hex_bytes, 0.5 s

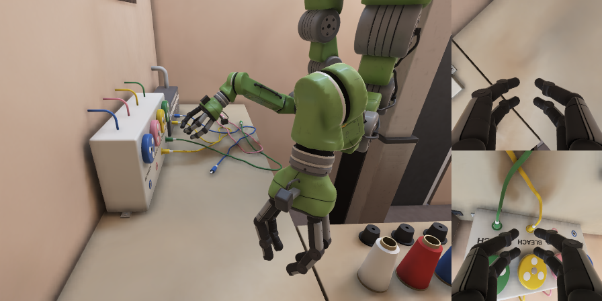R -129 365 845, -71 61 -34, 43 0 -90, 24, tips 18 -20 147, 18 20 147, -18 19 147, -18 -19 147. L 103 337 283, -15 97 -21, -78 1 62, 24, tips 18 20 146, 18 -20 147, -18 -20 147, -18 20 146. Base. Camera 474, 1 47 89, 100 -2 0

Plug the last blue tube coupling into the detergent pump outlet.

8C5A437384947D0564CE9800800800800800800800800800800800800800800800800800800CF2800800800800800800800800800800800800800800800
